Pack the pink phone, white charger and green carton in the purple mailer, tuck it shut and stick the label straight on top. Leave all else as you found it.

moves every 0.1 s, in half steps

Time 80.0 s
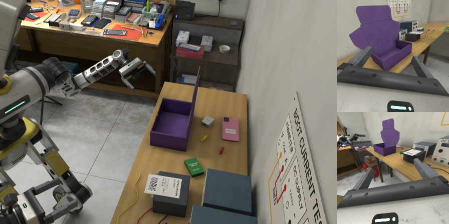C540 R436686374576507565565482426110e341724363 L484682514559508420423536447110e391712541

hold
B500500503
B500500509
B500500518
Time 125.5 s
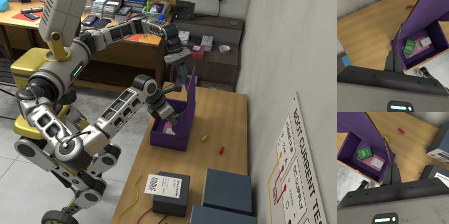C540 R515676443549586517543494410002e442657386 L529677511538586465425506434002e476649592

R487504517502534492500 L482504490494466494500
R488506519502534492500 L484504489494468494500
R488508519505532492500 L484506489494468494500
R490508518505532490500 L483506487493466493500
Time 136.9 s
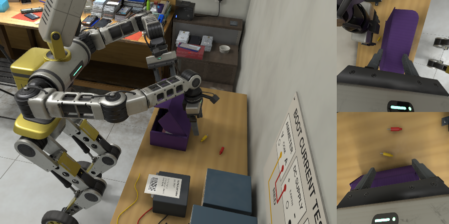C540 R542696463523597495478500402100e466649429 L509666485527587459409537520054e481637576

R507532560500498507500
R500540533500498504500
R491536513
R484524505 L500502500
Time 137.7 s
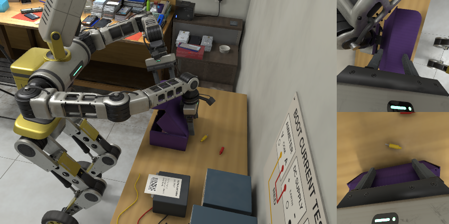C540 R539705471520598496479500402100e467653435 L509670485527587459409537520054e481639577

L500534500
R500500500 L503534501
L506534498
L509536499
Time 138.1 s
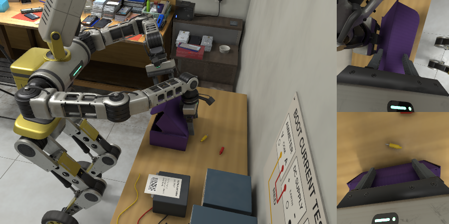C540 R539705471520598496479500402100e467653434 L509677485527587459409537520054e482642578

L511536498
L511536498
L509536499
L509534499
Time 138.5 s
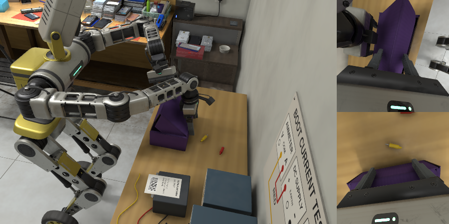C540 R539705471520598496479500402100e467653434 L510684485527587459409537520054e482646578

L509526499
L506520498
hold
hold
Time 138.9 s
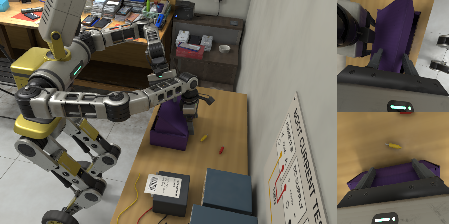C540 R539705471520598496479500402100e467653434 L511687485527587459409537520054e483647578

L504502500
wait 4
R503500501
hold
hold
R500502500
hold
L502504499
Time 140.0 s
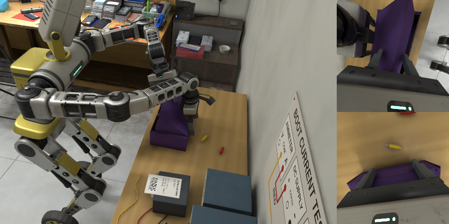C540 R539705471520598496479500402100e467653435 L511687485527587459409537520054e483648578

L502508499
L500514500
L497522502
R500502500500500500500 L496526500
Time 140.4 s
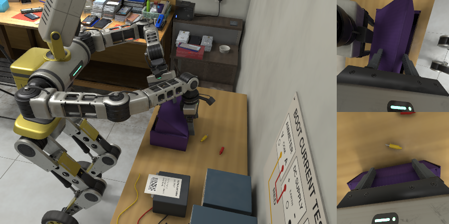C540 R539705471520598496479500402100e467653435 L510689485527587459410538520054e482648578

L498522501
L498516501501500502508
L497512502
L496508500501500502507e499498503
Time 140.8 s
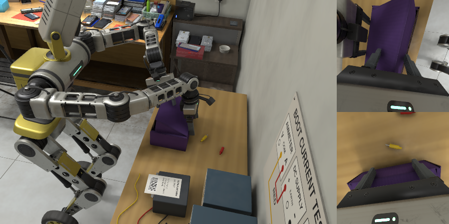C540 R539705471520598496479500402100e467653434 L509692485527587459410538520063e482650579

R500500500 L494506502e498492504
L491502501500500500508e498494504
L489504502
R502496499 L494504502
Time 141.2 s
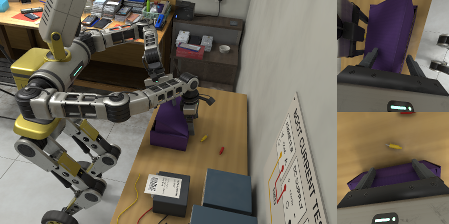C540 R539705471520598496479500402100e467653434 L508693486527587459409538520078e482649579

R502488499 L494510502
R501474497 L492518503
R500456493504500500500 L489528502
R489444479511500498500 L492532503
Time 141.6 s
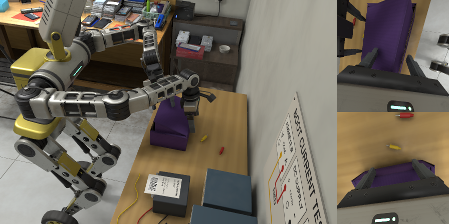C540 R539699470521598497479501402100e467651434 L506696486528587459410538520078e482650580

R468438461517500497500 L492532503
R455444443524500497500 L494530502
R449454435530498495500 L498528501
R447466427530498495500 L498522501
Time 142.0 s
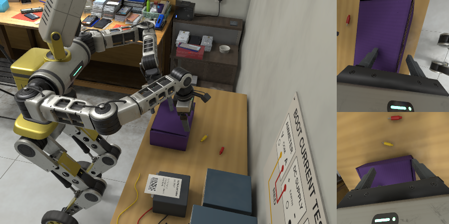C540 R531687459524596514480519404100e460648410 L505702486527587459410538520078e482653580

R445476421530498495500 L500516500
R446484418531498497500 L500504500
R447490415531498497500e415524407 L500490500
R448494414530498495460 L504470500500500504500
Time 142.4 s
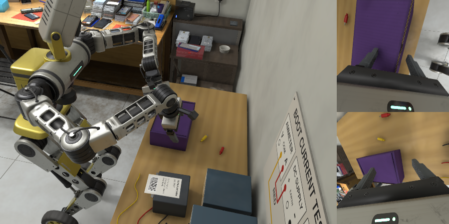C540 R519683441528589535482541411100e443653387 L505702486527587459409537520078e482653580

R448494414530498495460 L514448496498500508500
R448494414528498496460 L531440492497500518500
R448492414528498496470 L549440488498502530500
R448492414530498495500 L558440487496504535460
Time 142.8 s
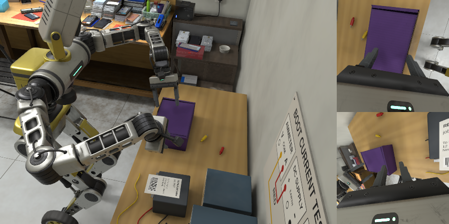C540 R507681422531578554486560422030e424659374 L512690485514589458405525520078e483649577

R450492413530498495500 L560438486495502536460
R450492413528498496500 L551444487494502532460
R450494413528498496500 L539460490496502524462
R454502413530498495500 L526478496499500513500
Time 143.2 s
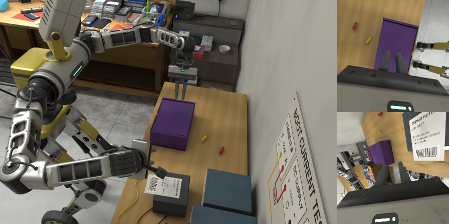C540 R496679402533563571489577437030e408661369 L523678482491589454402502522002e486647564

R459510412535498495500 L511492498
R472524418535498495500
R488542425532500494500
R502548440526498496500
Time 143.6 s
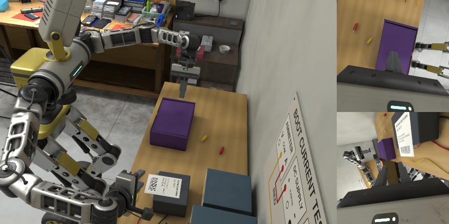C540 R490684384535541584493591459030e406665369 L524677482490588454402500521000e487647562

R509540459515498498500
R509526480509500499500 L501500502498500501500
R504512495503500501500
R502504499
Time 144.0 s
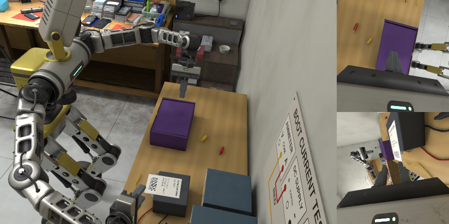C540 R491690378535533588495594467030e413669371 L524677482490588454402500521000e487647563

hold
hold
R501504502504500500500
R501510502512500497500
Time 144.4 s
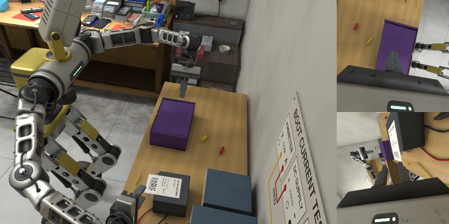C540 R491691378535532588495594468030e413669371 L524677482490588454402500521000e487647563

R501520502521500496500
R502528503528500496500
R502530503531500497500
R503528505530498495500
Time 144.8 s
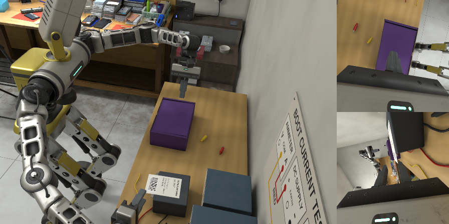C540 R491696378535513593498599487030e419676374 L524677482490588454402500521000e487647563

R506522513523498495500
R508516521515500498500
R510508527509500499500
R511502533
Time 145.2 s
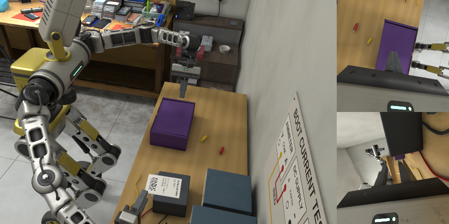C540 R493700382535500594500600500030e422681377 L524677482490588454402500521000e487647563

R510500527
R506500517
hold
hold
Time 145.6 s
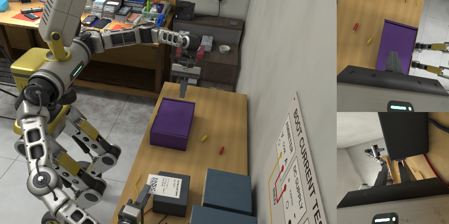C540 R495700387535500594500600500030e419682376 L524677482490588454402500521000e487647563

hold
R500500500500500500470
hold
hold
hold
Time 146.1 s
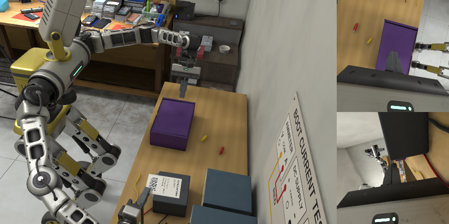C540 R495700387535500594500600500000e419682376 L524677482490588454402500521000e487647563

hold
hold
R500496500499500503500
R502492499501500509500
R503482501503500517500
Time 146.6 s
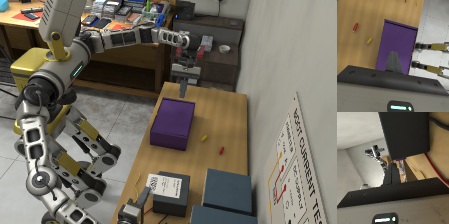C540 R495699387535501594497600500000e419681376 L524677482490588454402500521000e487647563

R504474500503500524500
R506466498504500528500
R506462498504500528500
R506460498503500524500e499472491
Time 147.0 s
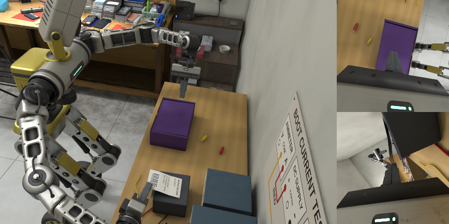C540 R496693387534504594480598503000e418677374 L524677482490588454402500521000e487647563

R508458497502500515500
R508458505500500507500
R507462515
R506474536496502498500
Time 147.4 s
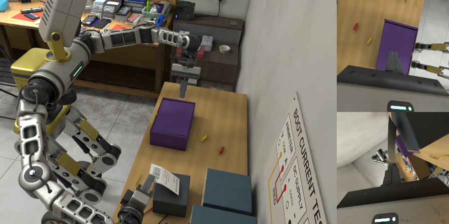C540 R498683388534507594470595504000e417672373 L524677482490588454402500521000e487647562

R506488562492500495500
R505496579490500492500
R506502588489500493500
R507504593489500493500
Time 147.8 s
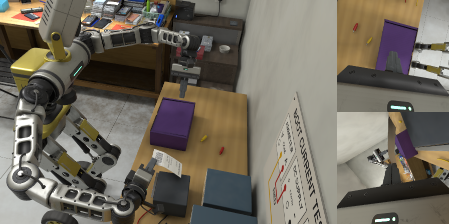C540 R499681404534512593474597497000e410671370 L524677482490588454402500521000e487647562

R505504594487502491500
R506504591487502491500
R506504591489500493500
R507506593489500493500
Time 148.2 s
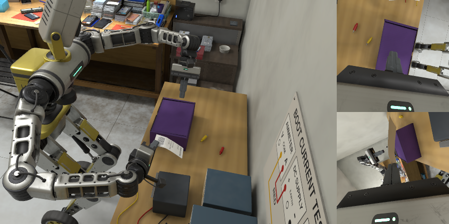C540 R500682425536519592480597488000e409671370 L524677482490588454402500521000e487647562

R507504593487500491500
R507502593487500491500e522496505
R507502593489500493500
R506504591489500493500
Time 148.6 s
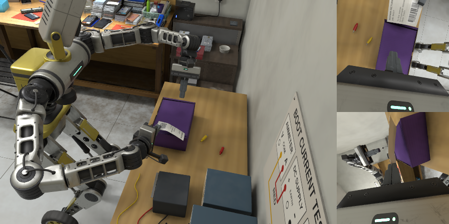C540 R502683446537525590485597479000e414671371 L524677482490588454402500521000e487647562

R506504591489500493500
R507502590489502493500
R507502590487502491500
R506502577489500493500
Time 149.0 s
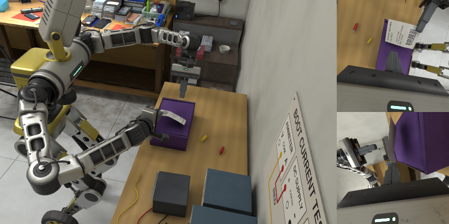C540 R503684466539531587491595470000e424670375 L524677482490588454402500521000e487647563

R504502554492500495500
R502502529
R500500512
hold
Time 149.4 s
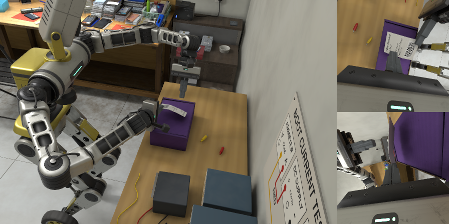C540 R504684474540533586493594467000e429667377 L524677482490588454402500521000e487647563

hold
hold
R500506500
R500514500498500501500
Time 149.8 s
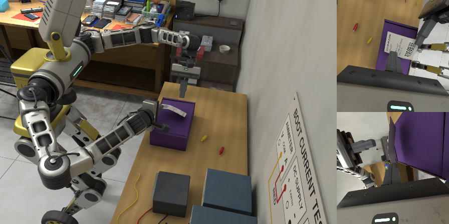C540 R504684474540533586493594467000e429667377 L524677482490588454402500521000e487647563

R500524500 L501504497
R500530500 L500512493
R500534500 L504530483
R500532500 L506546475
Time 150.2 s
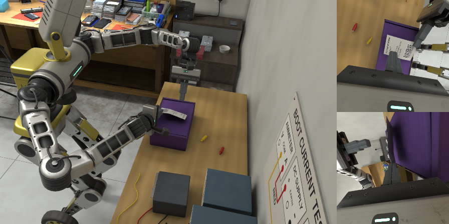C540 R504690474539534585493594466000e429670378 L524680480490588454402500521000e487648561

R502526499 L506556472
R500516500 L507558470
R500508500 L505552473
L503546482
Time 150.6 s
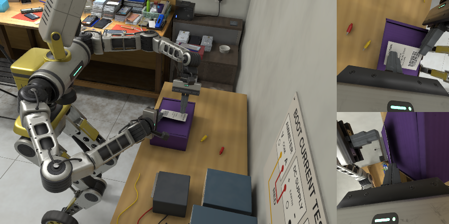C540 R504695474540534585493594467000e429673378 L526693474490588454402500521000e488654556

L502536492
L501526497
L500518500
R498500501500500500516 L500514500
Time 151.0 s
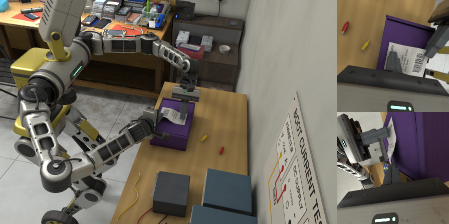C540 R504695474540534585492594466000e429672378 L526698473490588453402500521000e488657556

hold
hold
hold
hold
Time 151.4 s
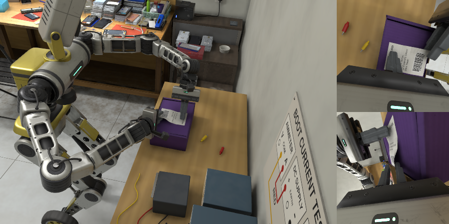C540 R504694474540534585493594466016e429672378 L526698473490588453402501521000e488657556

hold
R499500498
R496498490
R491494482
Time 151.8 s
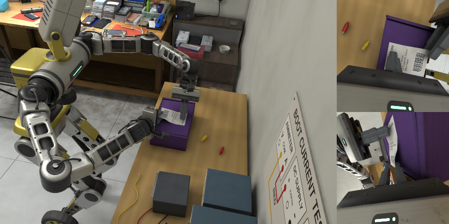C540 R503694474540534585493594466016e428672378 L526698473490588453402500521000e488657556

R488486470
R485480457
R483474447499498498500 L500504500
R485468446495496496500 L497494502
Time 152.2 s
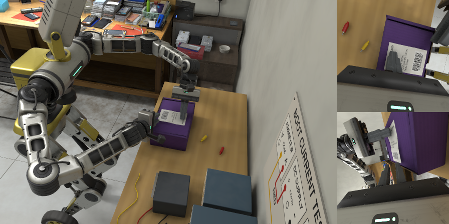C540 R500690465540534585493594466016e421671374 L526698473490588453402500521000e488657556

R487472456489492490500 L486484504
R488478470482488483540 L474474507
R489486476480486480540 L465486508
R491490482477484479540 L464502506
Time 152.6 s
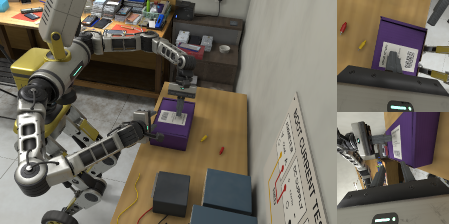C540 R497685457537539584507589455056e416668372 L521695474490588454402500521000e488655560

R490490485476484477524 L475518506
R489490483476484477500 L486524504
R489490483477486479500 L494522502
R491490482477486479500 L497512499
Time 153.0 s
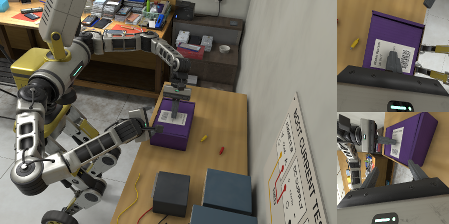C540 R495683453535548580527577442080e415665371 L517698475490588453402500521000e487657563

R491490482476484477500 L497502499
R492490484476484477500 L494492502
R492490484476484480500 L482480505e498480511
R491490482476484480500 L473472505e496478517
